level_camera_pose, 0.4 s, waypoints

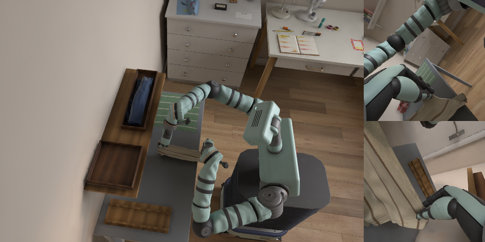R -53 1124 614, -33 93 18, -19 12 -97, 0, tips 12 38 105, 19 44 106, 2 40 106. L 152 1123 583, -15 98 13, -14 11 -98, 0, tips 11 -37 105, 19 -39 104, 2 -40 106. Base. Camera 2111, 3 83 55, 100 -4 0
R487781404467593518481512403000t500500500i500500500m500500500 L538781396485598513486511402000t500500500i500500500m500500500 B500500500

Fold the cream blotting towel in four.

R486788394469593519481514403000t503521492i497488495m502493496 L537788386487598515486513402000t504483492i497510495m501507495
